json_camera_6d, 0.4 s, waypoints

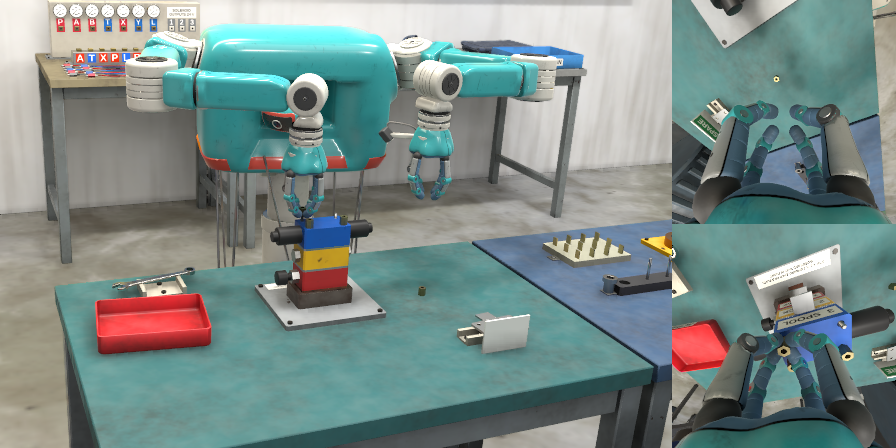R -62 -26 1612, -6 94 34, 77 26 -59, 8, tips 0 -11 123, 11 0 123, 0 10 123, -11 0 123. L 175 -62 1681, -5 94 34, -65 -29 70, 22, tips 0 18 123, 18 0 123, 0 -18 123, -18 0 123. Base. Camera 707, 5 -94 -34
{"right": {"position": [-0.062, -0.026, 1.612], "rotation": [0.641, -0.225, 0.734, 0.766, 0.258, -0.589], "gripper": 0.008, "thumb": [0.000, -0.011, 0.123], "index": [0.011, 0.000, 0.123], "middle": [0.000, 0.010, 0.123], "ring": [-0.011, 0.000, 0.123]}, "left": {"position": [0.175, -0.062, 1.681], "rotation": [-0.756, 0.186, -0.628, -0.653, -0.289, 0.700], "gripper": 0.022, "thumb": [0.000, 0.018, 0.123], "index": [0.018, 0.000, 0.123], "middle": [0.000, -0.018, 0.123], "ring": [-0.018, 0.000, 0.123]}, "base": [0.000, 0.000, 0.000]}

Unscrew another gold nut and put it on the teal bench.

{"right": {"position": [-0.067, -0.046, 1.607], "rotation": [0.647, -0.224, 0.729, 0.760, 0.260, -0.596], "gripper": 0.000, "thumb": [0.000, 0.003, 0.115], "index": [-0.007, 0.000, 0.111], "middle": [0.000, -0.010, 0.111], "ring": [0.008, 0.000, 0.111]}, "left": {"position": [0.149, -0.060, 1.667], "rotation": [-0.825, 0.153, -0.544, -0.563, -0.308, 0.767], "gripper": 0.022, "thumb": [0.000, 0.018, 0.123], "index": [0.018, 0.000, 0.123], "middle": [0.000, -0.017, 0.123], "ring": [-0.018, 0.000, 0.123]}, "base": [0.000, 0.000, 0.000]}
